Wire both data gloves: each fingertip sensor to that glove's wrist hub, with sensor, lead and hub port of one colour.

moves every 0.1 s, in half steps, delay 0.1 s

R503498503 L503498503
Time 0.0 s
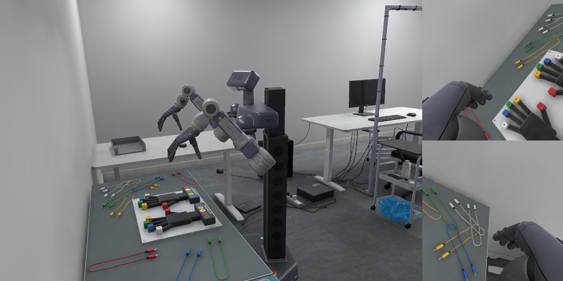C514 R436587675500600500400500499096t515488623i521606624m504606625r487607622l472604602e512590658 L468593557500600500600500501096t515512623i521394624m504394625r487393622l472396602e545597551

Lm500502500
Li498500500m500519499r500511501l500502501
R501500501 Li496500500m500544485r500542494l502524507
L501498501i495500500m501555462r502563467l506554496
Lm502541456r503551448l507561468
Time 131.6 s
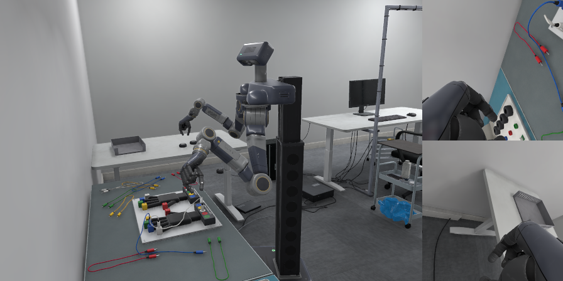C514 R449614765502599511403499525011t515528624i515565625m506544574r490540566l479539559e535609749 L479613519534571438588499548012t515472624i515434626m507457574r490460566l479461560e543625552

R565462477524474494500 L488536478496466498500e474492491
R565462477526474496500 L488536478496464498500e468492491
R564462478527474497500 L488536478497464500500e465490491
R564464478526474499500 L490538477499466499500
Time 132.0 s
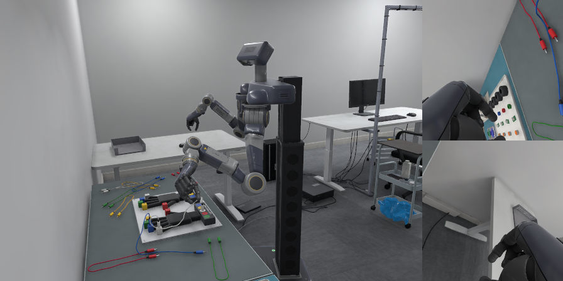C514 R463606760501595531400499505011t515528624i515565625m506544574r490540566l479539559e544609750 L477622514551568448571500570012t515472624i515434626m507457574r490460566l479461560e537623551

R566464478527476500500 L490538477497466497500
R565462480527476503500e548498497 L490538477497466497500
R563464481525474501500 L491538475497466497500
R558466483524476503500 L493540477497464497500
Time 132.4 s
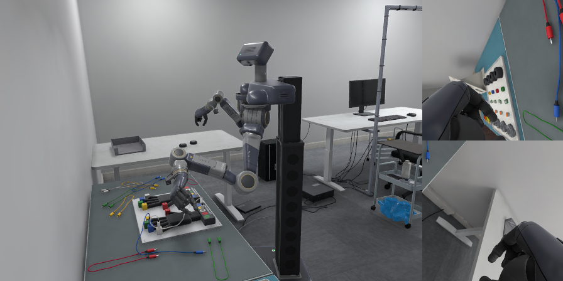C514 R477598756492586550401499486011t515528624i515565625m506544574r490540566l479539559e554609750 L475630510565566463550500587012t515472624i515434626m507457574r490460566l479461560e529621549

R550470484521480505500e529512482 L493542477500464497500
R537476488517484504500e512516481 L493542477500466497500
R526482493513488502500e504514486 L493544477499466499500
R514490498e500506492 L494548478497466497500
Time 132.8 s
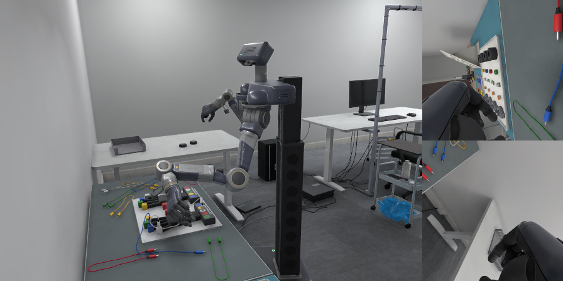C514 R485592754483578560404500472011t515528624i515565625m506544574r490540566l479539559e561612746 L474638506574564479527500596012t515472624i515434626m507457574r490460566l479461560e519617548

Re499502499 L498550480499466496500
R501500501500500500500 L502554482500468497500
L507558483501472499500
L510552491500482500500
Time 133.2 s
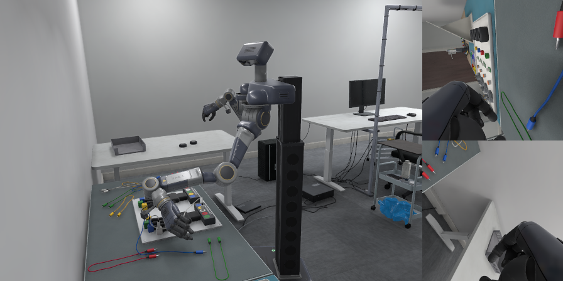C514 R487591753481576562405500470011t515528624i515565625m506544574r490540566l479539559e561613745 L473651502579562501499500600012t515472624i515434626m507457574r490460566l479461560e508610549

L513540496500492500500
L510522499
hold
R503500500 L503500500
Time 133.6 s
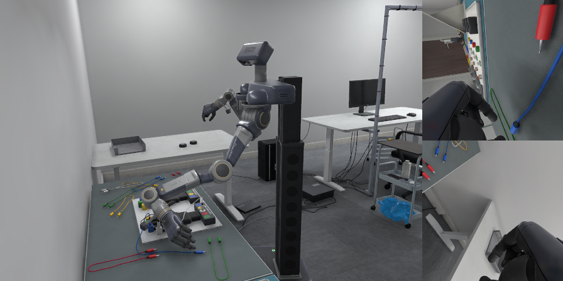C514 R487591753481576562405500470011t515528624i515565625m506544574r490540566l479539559e561613745 L474658501579561506492500600012t515472624i515434626m507457574r490460566l479461560e504608551

hold
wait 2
L501498499
hold
L501498499
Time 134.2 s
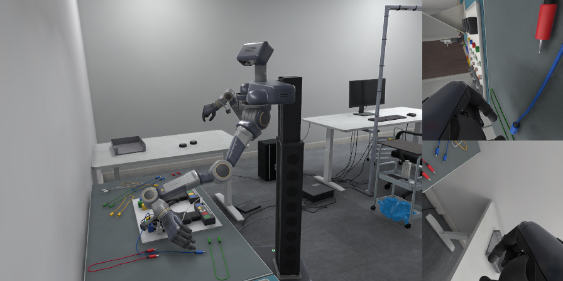C514 R487591753481576562405500470011t515528624i515565625m506544574r490540566l479539559e561613744 L474658501579562506492500600012t515472624i515434626m507457574r490460566l479461560e504608551

hold
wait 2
L508510500497506500500t500497500i500504499
L515520502497510500500t501486497i502515496m500500498r500500498l500500498
L517526504497510500500t501496499i501505499m499500500r499500500l500500499
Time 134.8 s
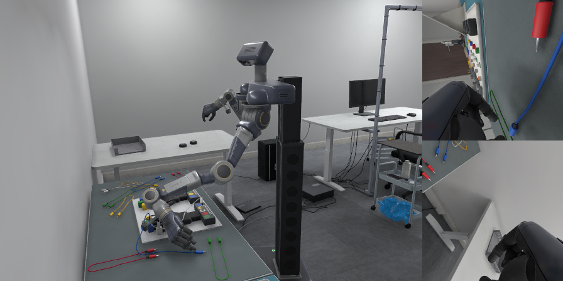C514 R487591753481576562405500470011t515528624i515565625m506544574r490540566l479539559e561613744 L475660501579561503495501600009t515470624i515436625m507457574r490460566l479461560e505609551

L513526502497510500500t501486495i502514495m500500498r500499498l500500498
L507524502t499506502i498492502m500500501r500500501l500500501
L504518502t499507502
L501514501t500510503
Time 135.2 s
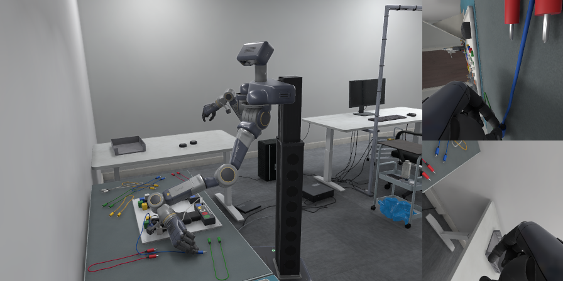C514 R487591753481576562405500470011t515528624i515565625m506544574r490540566l479539559e561613744 L477665501579561498501502600000t514463622i516443624m506457573r490460565l479461559e509613552

L503512500t501506502
Lt501503501
hold
L503506500
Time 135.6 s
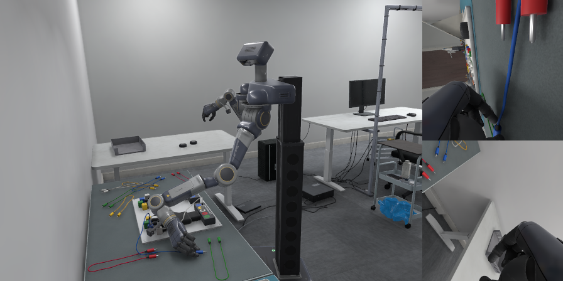C514 R487591754481576562405500470011t515528624i515565625m506544574r490540566l479539559e561613744 L477667501579561498501503600008t513470624i515438625m506457574r490460566l479461559e508613553

Lt503502501
Li500498501
Lt502496500i500502501
L504506502t502494500i500504501
L507508502t502493500i501505500
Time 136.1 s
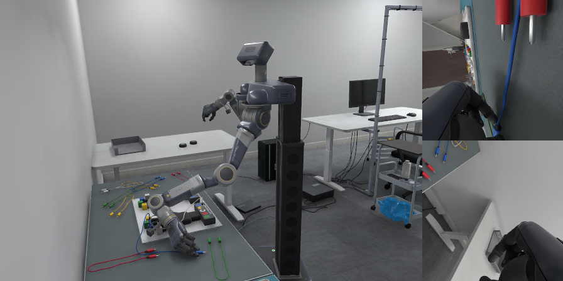C514 R487591754481576562405500470011t515528624i515565625m506544574r490540566l479539559e561613744 L477667501579561498501503600007t513469625i515438626m506457574r490460566l479461559e508613553

Lt501494500i501508500
Lt501494499i501509499
Lt502497499i501505498
Lt502491497i502510496m500500499r500500499l500500499
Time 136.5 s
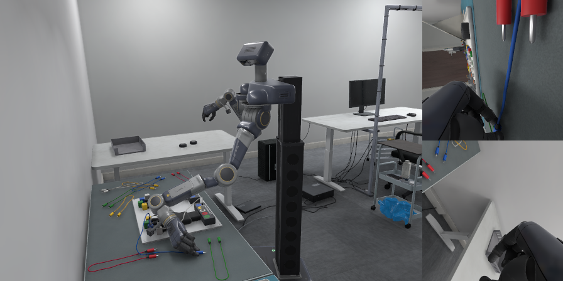C514 R487591754481576562405500470011t515528624i515565625m506544574r490540566l479539559e561613744 L477667501579561497501503600001t514464625i515441627m506457574r490460566l479461559e508613553

Lt503485495i503516494m500500497r500500497l501500497
Lt503483494i504519493
Lm500500497r500500497l501499497
L505510503t502485495i503519493m500500497r500500497l501500497
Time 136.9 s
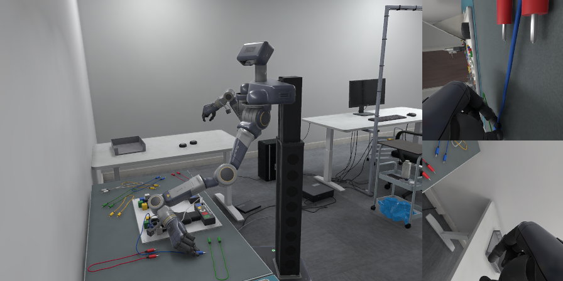C514 R487591754481576562405500470011t515528624i515565625m506544574r490540566l479539559e561613744 L477666501579561497501504600000t515462624i516441626m506456571r490460563l479461557e508613553

Lm500500497l500500498
L505510503503500500500m500500497r500500497l500500498
L505496506
L508482509503498503500m500500497r500499497l500499498
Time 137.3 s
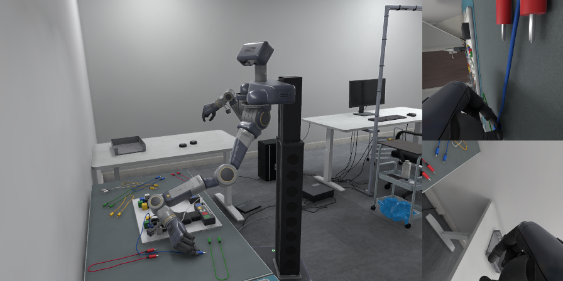C514 R487591753481576562405500470011t515528624i515565625m506544574r490540566l479539559e561613744 L477667501579561496501504600000t514462624i515441626m506456568r490460560l479461554e509613553

L513460502502496511500t502487496i503517494m500500497l500499498
L519446494502494517500t501491497i502511496m500500497
L528448483503492524500t501492497m500499498r499499499l500499499
L533456473503490530500t501490497i502512496m500499498
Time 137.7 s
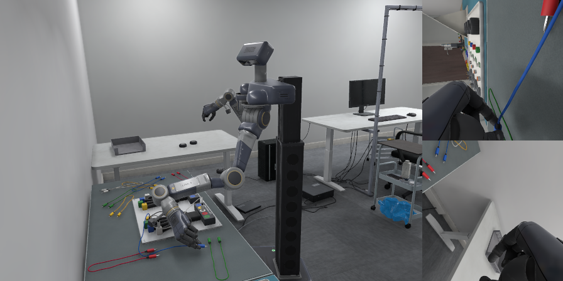C514 R487591753481576562405500470011t515528624i515565625m506544574r490540566l479539559e561613745 L480658501573569500498502600000t514464625i516442626m507456564r491459557l479460552e515617551

L536462468501490531500t502487496i502513496r499499499l500499499
L534468467500490530500t502485495i502514495r500498499e544510490
L531476472497490527500t502484494i502516494
L525482477497492521500t502485495i503514495
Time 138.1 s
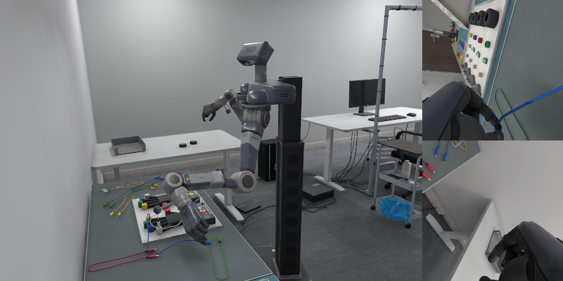C514 R487591753481576562405500470011t515528624i515565625m506544574r490540566l479539559e561613745 L487651494554584505490500600000t514464625i516443626m507455563r490458556l478458551e526620549

L515490487t501490497i501509497
Lt501491497
Li501509497m500500501l500500501
L501498501499500501500r500500501
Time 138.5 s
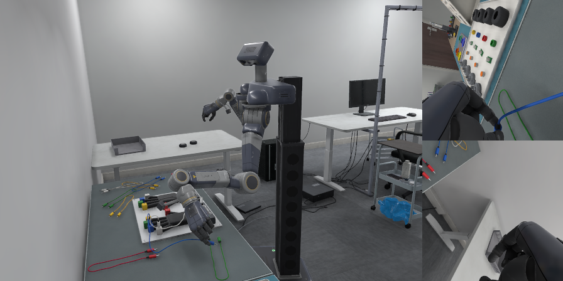C514 R487591753481576562405500470011t515528624i515565625m506544574r490540566l479539559e561613745 L489650492548587506488500599000t514464625i516442626m507455563r490457556l478458551e529621549

hold
L503500500
hold
B500499500
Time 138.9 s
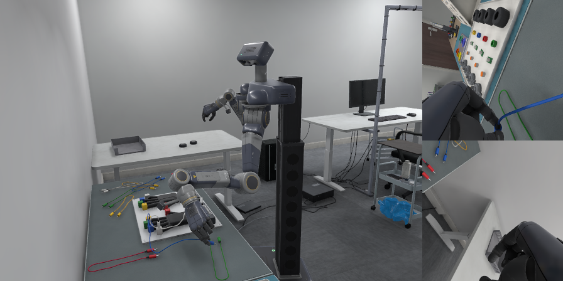C514 R487591753481576562405500470011t515528624i515565625m506544574r490540566l479539559e561613745 L489650492548588506488500599000t514464624i516442626m507455564r490457557l478458552e530621549

B502494500
B505487500
B508479500
B510471500
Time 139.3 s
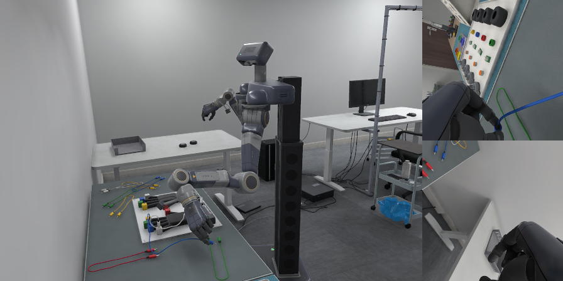C514 R486590755481576562405500470011t515528624i515565625m506544574r490540566l479539559e560613747 L488650494548588506487500599000t514464624i516442626m507455564r490457557l478458552e529621552

B513464500
B515459500
B517453500
B519448500
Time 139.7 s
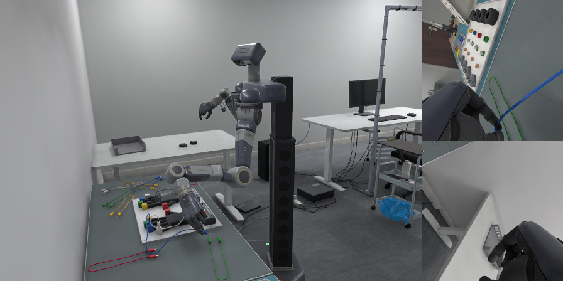C514 R480591774481576562405500470011t515528624i515565625m506544574r490540566l479539559e554613762 L482650512548588506488500599000t514464624i516442626m507455564r490457557l478458552e523621567

B520444500
B521441500
B522438500
B524436500
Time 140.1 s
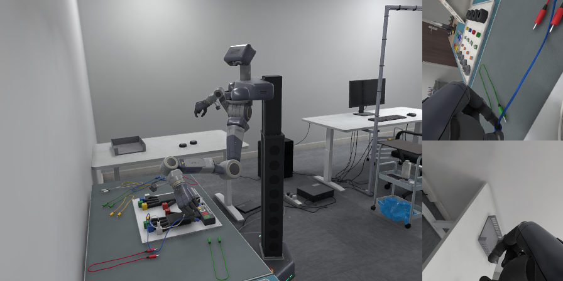C514 R471591799481576562405500470011t515528624i515565625m506544574r490540566l479539559e546613787 L473650538548588506488500599000t514464624i516442626m507455564r490457557l478458552e515621592

B524435500
B524435500
B523435500
B523437499
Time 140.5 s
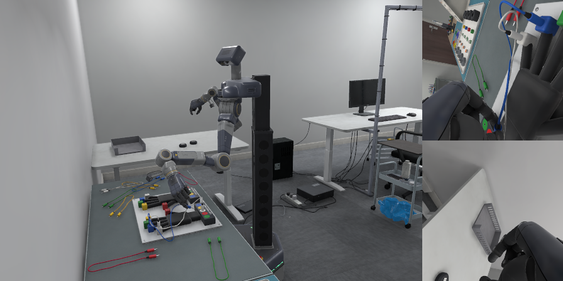C514 R460591828481576562405500470011t515528624i515565625m506544574r490540566l479539559e535613816 L462650567548588506488500599000t514464624i516442626m507455564r490457557l478458552e504621621

B522440499
B520443500
B519447501
B518452500
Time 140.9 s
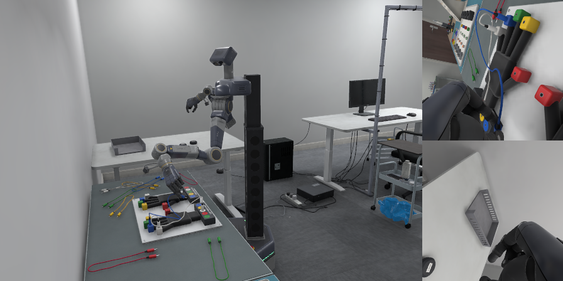C514 R451591855481576562405500470011t515528624i515565625m506544574r490540566l479539559e526613843 L453650594548588506488500599000t514464624i516442626m507455564r490457557l478458552e495621648

B516457500
B513463500
B511469500
B508476500
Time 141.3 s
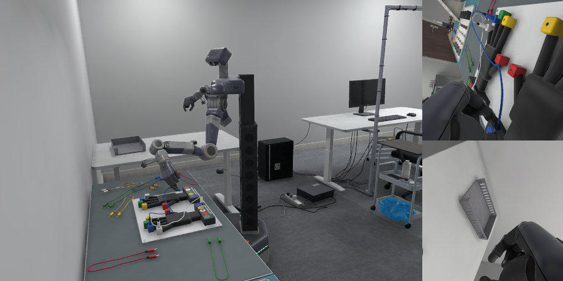C514 R444591874481577561405500470011t515528624i515565625m506544574r490540566l479539559e519613863 L446649612548588505488501599000t514464624i516442626m507455564r490457557l478458552e488621668

B506484500
B503492500
hold
hold
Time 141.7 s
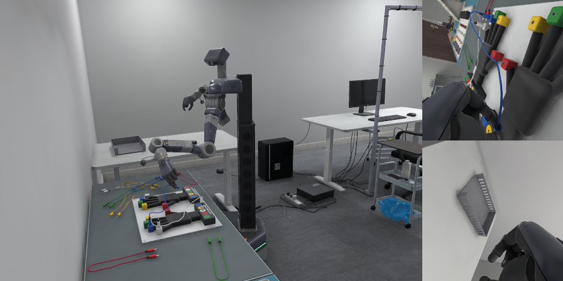C514 R442591880481577561405500470011t515528624i515565625m506544574r490540566l479539559e516613871 L444649618548588505488501599000t514464624i516442626m507455564r490457557l478458552e485621676

hold
hold
hold
hold
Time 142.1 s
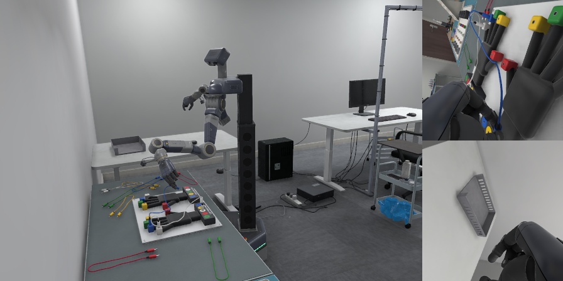C514 R443591879481576562405500470011t515528624i515565625m506544574r490540566l479539559e516613870 L444650618548588506488500599000t514464624i516442626m507455564r490457557l478458552e485621675

hold
hold
L506496495500498506500
L512492489498496510500
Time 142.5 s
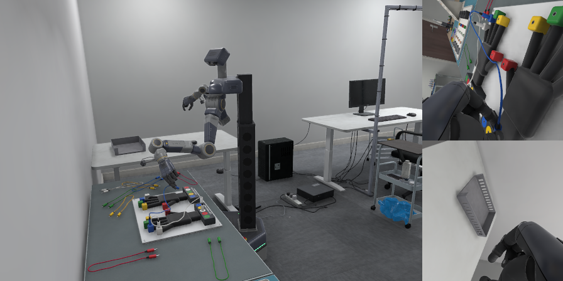C514 R442591879481576562405500470011t515528624i515565625m506544574r490540566l479539559e516613871 L444650618547588506488500599000t514464624i516442626m507455564r490457557l478458552e485621675

L521488484496494517500
L528484477497492524500
L534482469496490528500
L539482465494490532500
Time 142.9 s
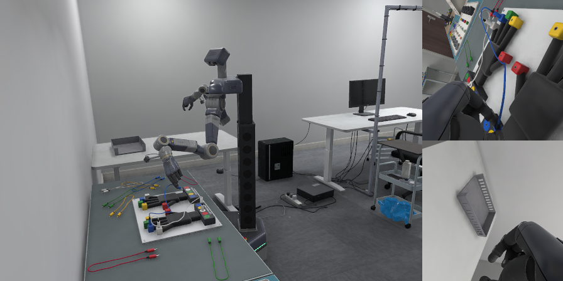C514 R442591879481576562405500470011t515528624i515565625m506544574r490540566l479539559e516613871 L448647613533594506482500598000t514464624i516442626m507455564r490457557l478458552e489623676

L540480461492490534500
L543480461492488534500
L543480461490488533500
L543480461490488533500
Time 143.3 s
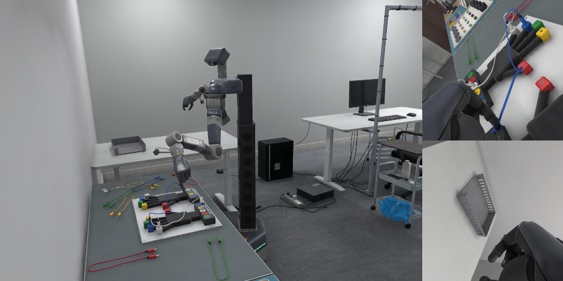C514 R442591879481576562405500470011t515528624i515565625m506544574r490540566l479539559e516613871 L456643604508600502474500596000t514464624i516442626m507455564r490457557l478458552e495625679

L543480461490488533500
L542484463488488532500
L542486463488488532500
L543486461487490533500
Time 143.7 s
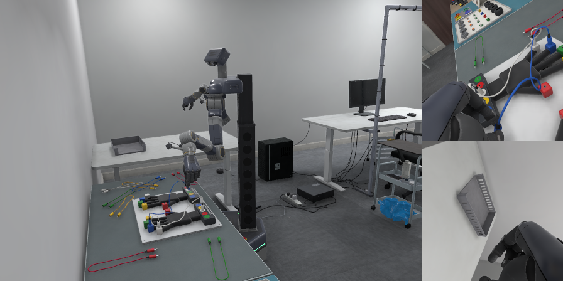C514 R442591879481576562405500470011t515528624i515565625m506544574r490540566l479539559e516613871 L463640597486599495466500594000t514464624i516442626m507455564r490457557l478458552e499627682

L542488463485490532500
L540490464485488532500e519506515
L539496465485488532500e512508519
L539504468484488530500e497510524
